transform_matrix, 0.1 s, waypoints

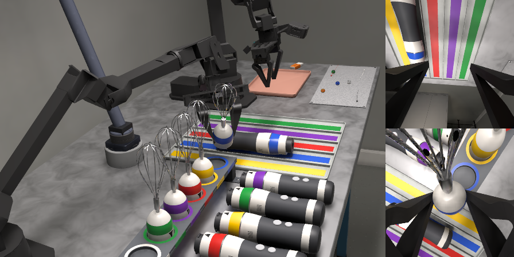R 282 26 112, 23 -20 -95, -77 -63 -5, 46. L 306 276 164, 16 0 -99, -12 99 -2, 66. Camera 751 -864 588, -48 77 -41, 87 49 -8
right matrix: 0.589 -0.775 0.231 0.282 -0.749 -0.630 -0.204 0.026 0.303 -0.053 -0.952 0.112; gripper: 0.046
left matrix: -0.981 -0.118 0.157 0.306 -0.119 0.993 0.003 0.276 -0.156 -0.016 -0.988 0.164; gripper: 0.066

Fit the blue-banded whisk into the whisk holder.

right matrix: 0.571 -0.776 0.270 0.285 -0.735 -0.629 -0.253 0.018 0.366 -0.054 -0.929 0.113; gripper: 0.042
left matrix: -0.980 -0.116 0.159 0.306 -0.117 0.993 0.003 0.276 -0.158 -0.016 -0.987 0.164; gripper: 0.065
